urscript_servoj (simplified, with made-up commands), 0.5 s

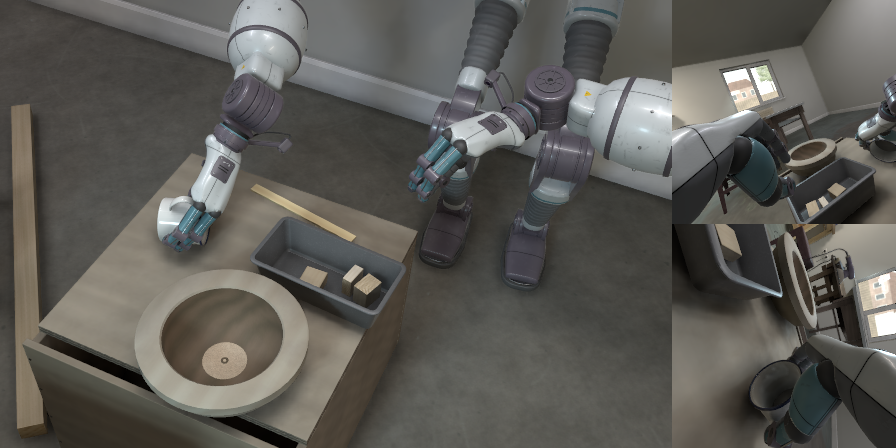R joints 10 39 1 110 -6 -44 8, 525 -529 395, 13 -57 -81, 97 23 -1, 88, tips 21 4 153, 30 112 155, 6 112 155. L joints 78 38 -105 130 -44 -66 100, 461 -110 567, 43 -45 -79, -75 31 -58, 24, tips 22 -36 153, 30 -80 154, 6 -80 155. Torso joints 241. Camera 1464 14 1483, -68 -18 -71, -31 95 5
right: servoj([0.1770, 0.6801, 0.0207, 1.9215, -0.1013, -0.7648, 0.1331])
right: rq_move(67)
right: set_thumb([0.021, 0.004, 0.153])
right: set_index([0.030, 0.112, 0.155])
right: set_middle([0.006, 0.112, 0.155])
left: servoj([1.3567, 0.6571, -1.8259, 2.2760, -0.7728, -1.1540, 1.7397])
left: rq_move(203)
left: set_thumb([0.022, -0.036, 0.153])
left: set_index([0.030, -0.080, 0.154])
left: set_middle([0.006, -0.080, 0.155])
set_torso([0.241])

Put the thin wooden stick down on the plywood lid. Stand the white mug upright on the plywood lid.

right: servoj([0.1859, 0.6101, 0.0140, 1.9190, -0.2707, -0.7785, 0.1218])
right: rq_move(68)
left: servoj([1.3623, 0.6770, -1.8237, 2.2869, -0.7717, -1.1461, 1.7422])
left: set_middle([0.006, -0.081, 0.155])
